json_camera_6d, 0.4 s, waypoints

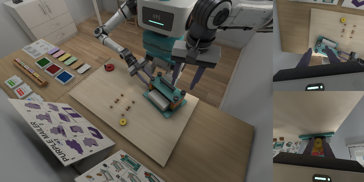R 96 -49 800, 66 75 -8, 75 -65 11, 35. L 182 -29 493, 5 59 81, -94 -25 24, 60. Base. Camera 681, -5 -59 -81
{"right": {"position": [0.096, -0.049, 0.800], "rotation": [-0.028, 0.135, 0.990, 0.751, -0.652, 0.110], "gripper": 0.035}, "left": {"position": [0.182, -0.029, 0.493], "rotation": [-0.346, 0.769, -0.537, -0.937, -0.252, 0.244], "gripper": 0.060}, "base": [0.000, 0.000, 0.000]}

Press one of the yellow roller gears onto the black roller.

{"right": {"position": [0.099, -0.046, 0.799], "rotation": [-0.029, 0.133, 0.991, 0.750, -0.652, 0.110], "gripper": 0.000}, "left": {"position": [0.181, -0.030, 0.493], "rotation": [-0.340, 0.772, -0.537, -0.939, -0.246, 0.241], "gripper": 0.060}, "base": [0.000, 0.000, 0.000]}
